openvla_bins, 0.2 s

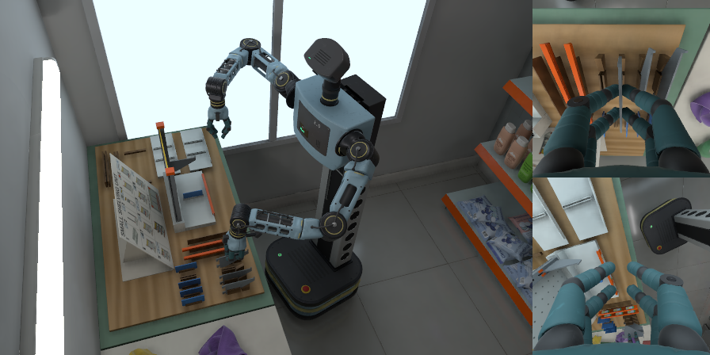R -196 -186 2034, -1 77 63, 100 -1 3, 14, tips 18 -15 131, 19 15 131, -19 16 131, -19 -16 131. L -123 285 1773, -17 70 69, 28 71 -65, 0, tips 19 6 131, 19 -7 131, -19 -7 131, -19 6 131. Base. Camera 1611, 2 -68 -73

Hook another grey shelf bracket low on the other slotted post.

128 127 129 128 128 128 33 128 128 128 128 128 128 128 128 128 128 128 128 128 127 128 128 128 128 0 128 128 128 128 128 128 128 128 128 128 128 128 131 134 123
